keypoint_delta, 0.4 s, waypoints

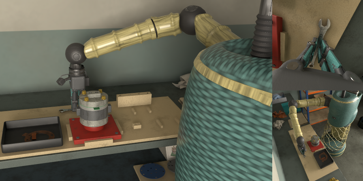R -228 610 1271, -1 100 0, -30 0 95, 14. Base. Camera 642, 1 38 92, 100 -3 0

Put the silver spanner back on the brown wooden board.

R499502500506501488498500513 B500500500
